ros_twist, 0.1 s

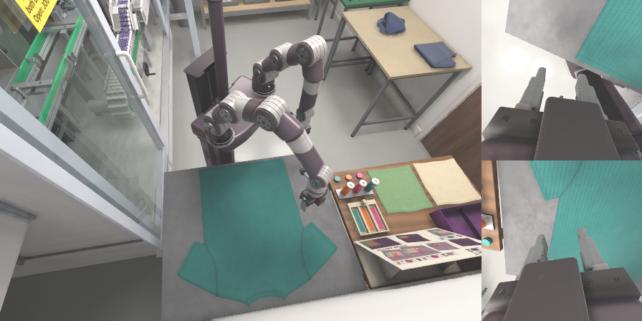R 542 -223 380, 9 -3 -100, -40 -92 -1, 50. L 333 93 300, 0 0 -100, -53 -85 0, 50. Base. Camera 512 -666 1302, -30 42 -85, 82 57 -1

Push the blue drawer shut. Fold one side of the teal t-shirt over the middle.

right_twist: {linear: {x: 0.115, y: -0.018, z: -0.155}, angular: {x: -0.05, y: -0.18, z: 0.07}}
right_gripper: {position: 0.050}
left_twist: {linear: {x: -0.028, y: -0.057, z: -0.096}, angular: {x: 0.03, y: 0.03, z: -0.19}}
left_gripper: {position: 0.050}
cmd_vel: {linear: {x: 0.000, y: 0.000}, angular: {z: 0.00}}
